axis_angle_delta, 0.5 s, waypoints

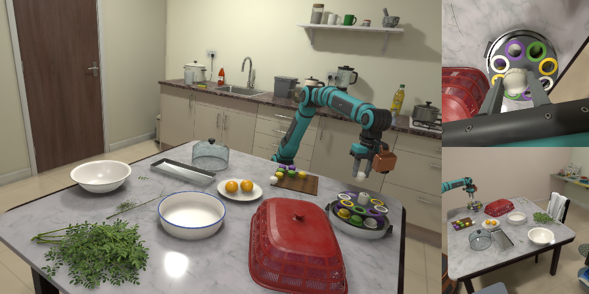R 676 553 203, 0 0 -100, -64 77 0, 39. Base. Camera 1876 662 654, -79 -51 -34, -57 82 9

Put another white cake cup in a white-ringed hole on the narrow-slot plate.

position: 2.2 10.3 -3.5; rotation: 0.60 0.46 0.66 0.7; gripper: 3.7
base: 0.0 0.0 0.0
